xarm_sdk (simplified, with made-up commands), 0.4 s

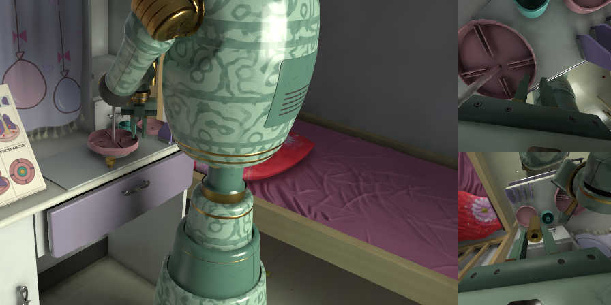R 451 -189 274, 0 0 -100, 2 100 0, 29. L 390 -68 70, 0 -1 -100, -72 -70 1, 22. Base. Camera -647 1036 752, 48 -77 -43, -82 -57 11
right.set_servo_cartesian([450.7, -188.7, 273.9, -179.9, -0.1, 179.0])
right.set_gripper_position(222)
left.set_servo_cartesian([389.7, -67.8, 69.5, 179.6, 0.0, -45.7])
left.set_gripper_position(170)
base.move(0.0, 0.0, 0.0)

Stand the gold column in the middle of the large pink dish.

right.set_servo_cartesian([449.5, -162.9, 273.6, -179.9, -0.1, 179.0])
right.set_gripper_position(177)
left.set_servo_cartesian([365.0, 8.5, 104.6, 179.6, 0.1, -45.7])
base.move(0.0, 0.1, 0.0)
